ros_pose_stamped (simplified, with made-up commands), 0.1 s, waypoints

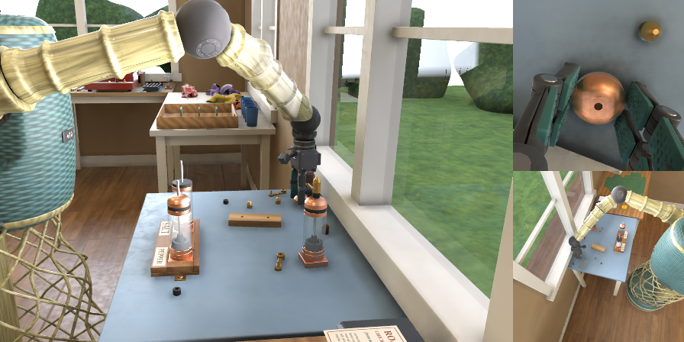R 804 192 829, 1 0 -100, -32 95 0, 46. Base. Camera 711 -1111 1310, -3 95 -30, 100 4 1
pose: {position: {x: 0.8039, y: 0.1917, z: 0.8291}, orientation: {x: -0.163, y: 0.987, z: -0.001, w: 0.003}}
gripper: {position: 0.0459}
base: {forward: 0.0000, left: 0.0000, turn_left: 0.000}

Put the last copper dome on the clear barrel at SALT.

pose: {position: {x: 0.7735, y: 0.1683, z: 0.8746}, orientation: {x: -0.161, y: 0.987, z: -0.001, w: 0.002}}
gripper: {position: 0.0361}
